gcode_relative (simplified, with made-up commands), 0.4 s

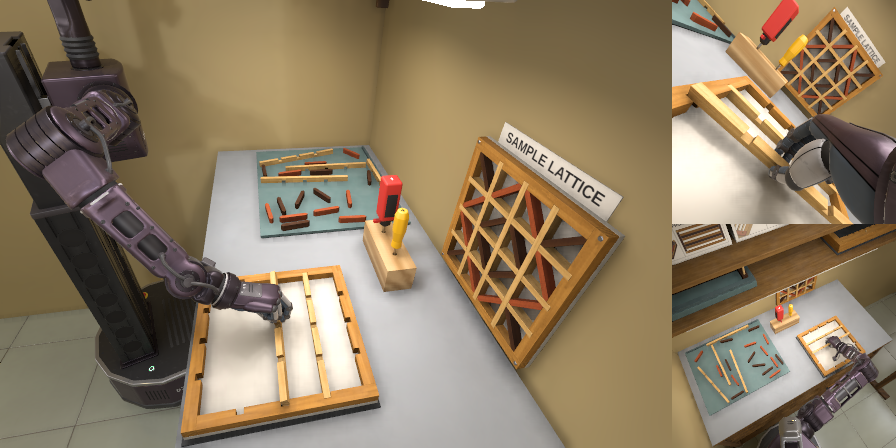R 266 -636 44, 25 -14 -96, 92 -27 28, 7, tips 14 30 104, 21 50 105, 6 50 105, -8 35 47, -18 35 43. Base. Camera 141 -1055 614, 41 68 -61, 88 -48 5

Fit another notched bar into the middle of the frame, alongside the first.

G91 G1 X-3.2 Y0.3 Z-0.7 A0.0 B1.4 C0.0 S0.0
